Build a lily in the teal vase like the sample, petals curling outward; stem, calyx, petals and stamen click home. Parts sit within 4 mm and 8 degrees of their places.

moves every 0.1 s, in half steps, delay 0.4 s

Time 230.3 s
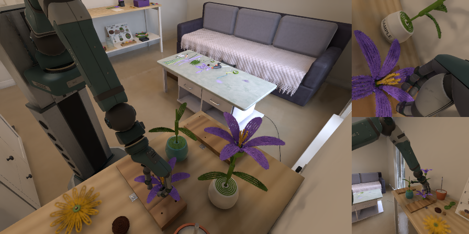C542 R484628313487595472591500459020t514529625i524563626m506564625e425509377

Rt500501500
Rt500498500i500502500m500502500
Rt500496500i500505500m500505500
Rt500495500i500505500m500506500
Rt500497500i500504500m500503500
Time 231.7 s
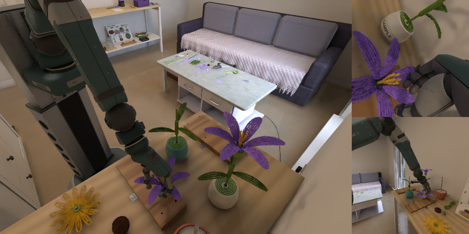C542 R484628313487595472591500459029t515525625i524569626m506569625e425509377

R500492500
hold
hold
hold
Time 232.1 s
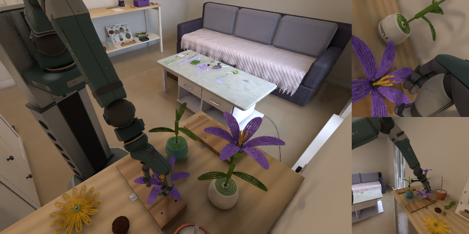C542 R484624313487595472591500459029t515525625i523568626m506569625e424506378

hold
R500502500502502498500t500507500i500494500m500488500
R502502498504504498500
R502502498t500507499i500493499m500494499
Rt500506499i500493499m500497499
Rt500505498i500497499m500497499
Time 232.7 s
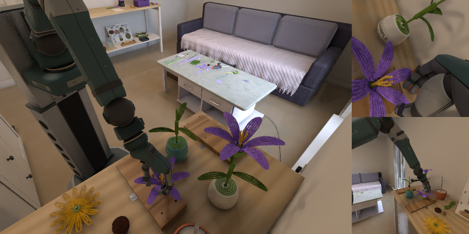C542 R484624313487595472591500458026t515526625i523567626m506566626e424506378

R498502500t501515495i499494498m500492497
R498508500t500503499i500499499m500499499
R500514500t501512496i499494498m500495498
R500518498t500496502i501502501m500502501
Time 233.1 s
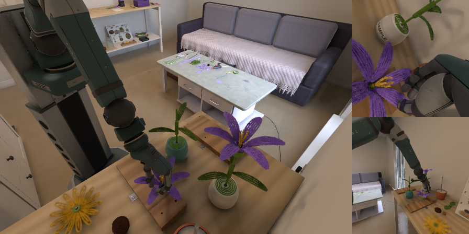C542 R484625313487596474590500457008t515535624i523559625m506558625e424507378

R500518498t501507497i500497499m500496498
R500514498t499492503i501504502m500504502
R500512502t500502499i500499500m500499500
R500510504t499496502i500502501m500502502
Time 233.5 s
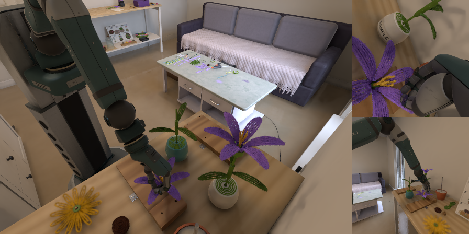C542 R484627313487596474590500457000t516543621i523555624m506553623e425508377

R500510504t499495502i500501501m500503501
R500510504i501502502m500504502
R500512504t500495502i501502502m500504502
R500514504t500495501i501502501m500503501
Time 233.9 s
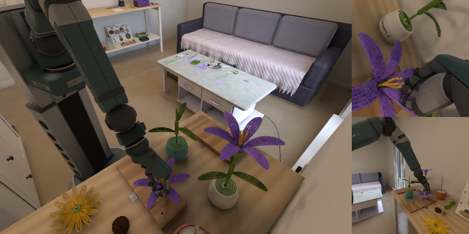C542 R484629313487596473590500457000t516542622i523555624m506554624e425510376

R500516504t501496501
R500518506t501495501m501503501
R500520506t502495502i500500499
R500522508t503495502
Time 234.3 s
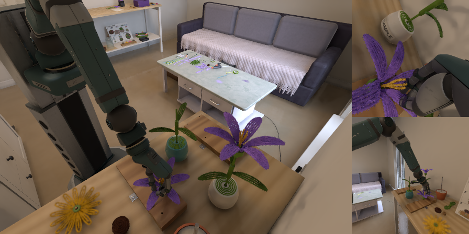C542 R485630314488596473590500457004t514538624i524557626m506557625e426510376

R500524508t504494503m500503502
R500526508502498502500t505494502
R500528508
Rt505495501
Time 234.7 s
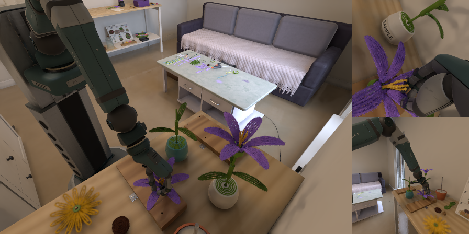C542 R485630314488596473590499457004t512538624i524558625m507557624e426510376

Rm501506504
R500516502m501508505
R498508498502502500500t504493502m501509506
R498500496m501510506
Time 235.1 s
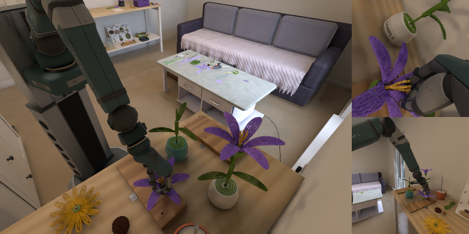C542 R485631315488595473591499458003t514537624i524558625m506554623e427510376

R496494494m501511506
R496482494m501510505
R498470494502502500500t499496500
R500464494t498500500m500503501
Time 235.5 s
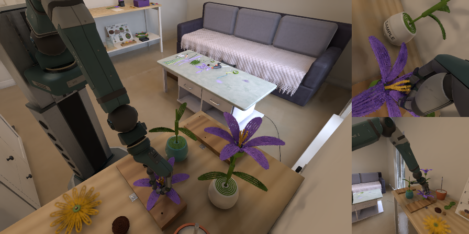C542 R485630315488595473591499458006t518536625i524558625m506555624e426510377

R500466494t497504499m499495497
R498480498m499493496
R500492498t498503499
R500498500500500500500
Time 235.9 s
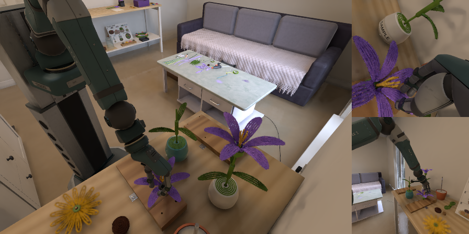C542 R484625313488596474590500457015t518532625i524558625m507564629e424507378

R500500500
Rt500501500
hold
hold
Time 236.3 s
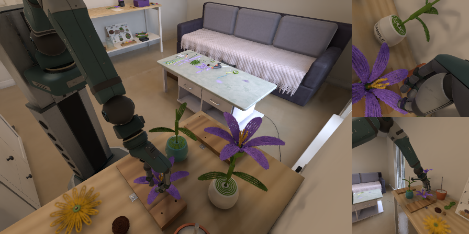C542 R484622313487596474590500457007t515536625i524558625m506558625e423505379

hold
hold
hold
hold
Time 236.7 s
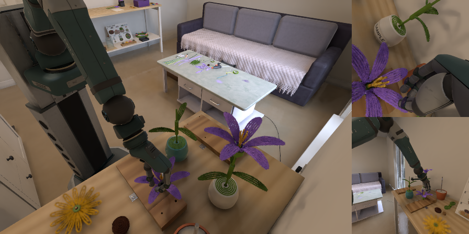C542 R484622313488596474590500457006t515536625i524558625m506558625e423505379

hold
hold
hold
hold
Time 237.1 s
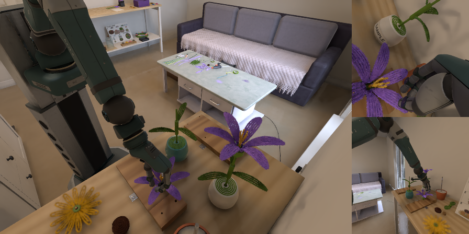C542 R484622313488596474590500457006t515537624i524558625m506558625e423505379

hold
hold
hold
hold
